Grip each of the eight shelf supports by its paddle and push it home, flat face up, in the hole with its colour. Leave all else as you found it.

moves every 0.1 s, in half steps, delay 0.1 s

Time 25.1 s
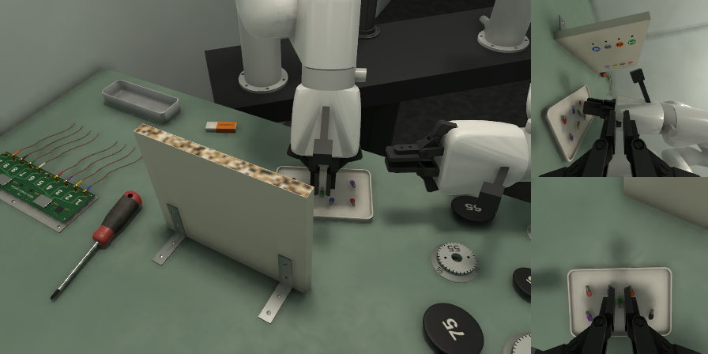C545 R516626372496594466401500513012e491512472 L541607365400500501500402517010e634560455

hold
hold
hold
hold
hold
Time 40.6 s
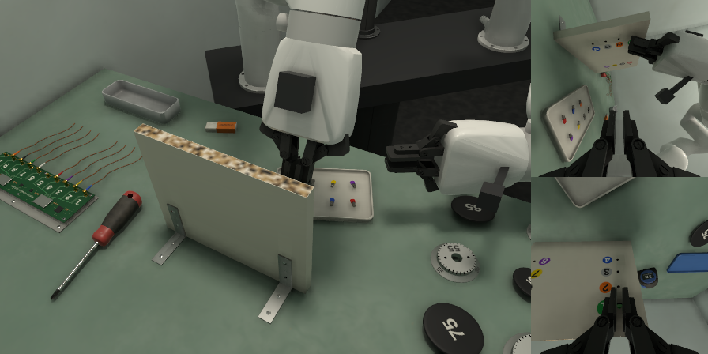C545 R504594343481589459587496451007e479516464 L541607365400500501500402517010e634561455

hold
hold
R497500497
R500500498498500500510
R500500498498500500506
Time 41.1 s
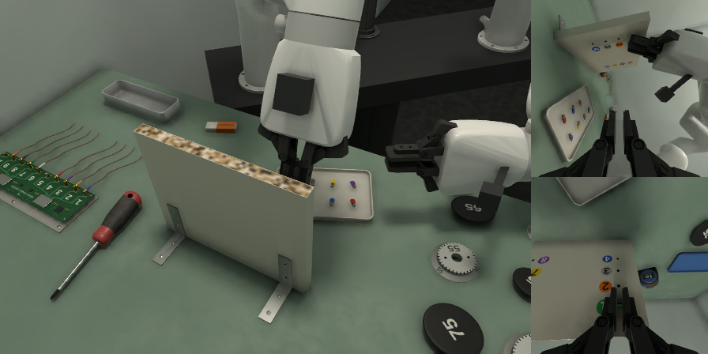C545 R504594342481589459587496450007e479516463 L541607365400500501500402517010e634561455

hold
hold
R503500503
R507500511
R511500522502498500500
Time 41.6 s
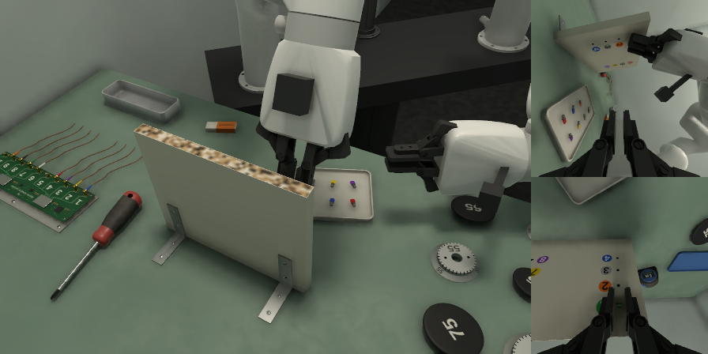C545 R504594342480589459587496450013e479516463 L541607365400500501500402517010e634561455

R508504535507496496500e507490523
R500506545515494494500
R496520561523492493500
R501528574529488491500
R501540582533486490500
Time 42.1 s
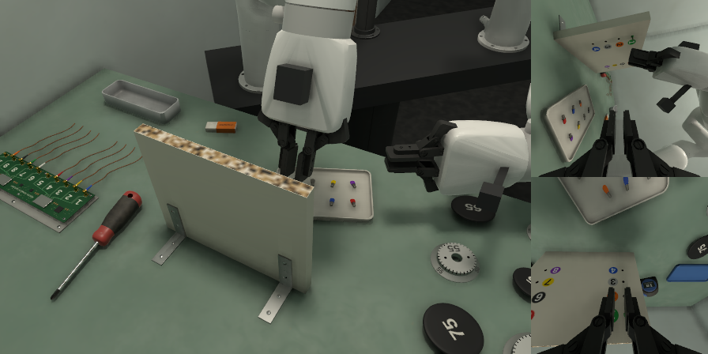C545 R505595350484592464588497453013e482513470 L541607365400500501500402517010e634561455

R496544579535486490500
R500552578537486489500
R501554574534486488500
R500558570534486488500
R499560566535486490500
